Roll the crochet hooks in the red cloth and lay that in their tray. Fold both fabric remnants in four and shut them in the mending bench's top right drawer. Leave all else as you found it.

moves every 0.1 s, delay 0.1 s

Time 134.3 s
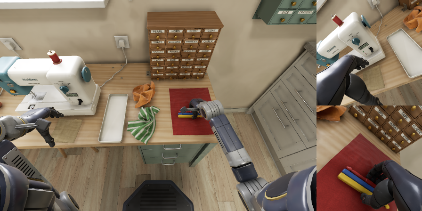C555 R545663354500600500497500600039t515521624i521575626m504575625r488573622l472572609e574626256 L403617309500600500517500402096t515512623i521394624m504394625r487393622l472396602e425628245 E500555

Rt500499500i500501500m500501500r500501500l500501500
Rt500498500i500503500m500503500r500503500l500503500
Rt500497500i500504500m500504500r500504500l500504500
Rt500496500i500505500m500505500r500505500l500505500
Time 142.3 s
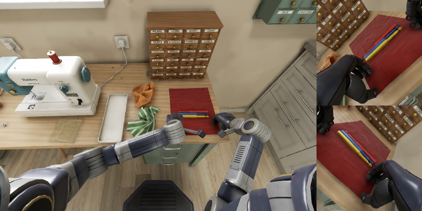C555 R572663333499600502478498597036t515521624i521572625m504572625r488573622l472575609e544630243 L521663332501600503483503402036t515479624i521428626m504428625r488427622l472425609e441623280 E500555

hold
R499501499 L500500499
R499502499 L500501499
R500503499 L500502499
R500503499
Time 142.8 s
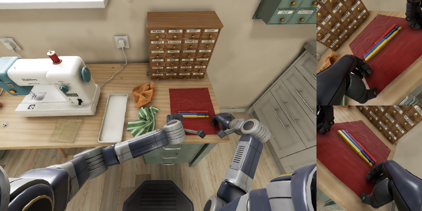C555 R572663333499600502478498597036t515521624i521572625m504572625r488573622l472575609e544630243 L521663332501600503483503402036t515479624i521428626m504428625r488427622l472425609e441623280 E500555

R500504499
Rt499499500 L499501500
R500503500 L499502500
L500503500
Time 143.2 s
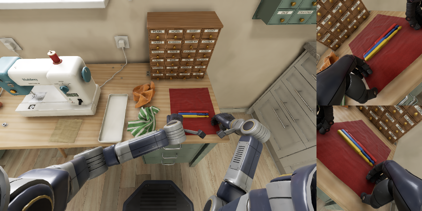C555 R573664333499600502478498597035t515522624i521572625m504572625r488573622l472575609e544631243 L521664332501600503483503402036t515479624i521428626m504428625r488427622l472425609e441623280 E500555

L500503500
R500503499501500500500 Lt500499501
hold
hold
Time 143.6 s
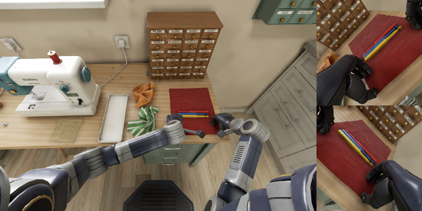C555 R572664333499600502478498597036t515522624i521572625m504572625r488573622l472575609e544631243 L521664332501600502483503402037t515479624i521428626m504428625r488427622l472425609e441623280 E500555

hold
R500502500 L500503499
Rt500498501
Lt501499500
L499503499
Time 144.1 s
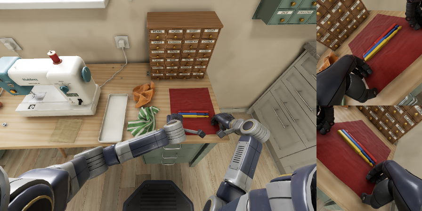C555 R572664333499600502478498597036t515521624i521572625m504572625r488573622l472575609e544631243 L521664332501600502483502402037t514479625i521428626m504428625r488427622l472425609e441623280 E500555

hold
Rt500500501i500499500r500498500l501497500 Lt501498500i500501500r500503500l500503500
Rt500505499i500497499m500499500r500494500l501494500 Lt501494499i500503500m500501500r500506500l500506500
R501503499t501510498i500494499m500497500l500494500 Lt501489498i500506499m500503499
Rt501517496i500491498m500495499r500495500l500496500 Lt502482496i500509498m500505499r500504500
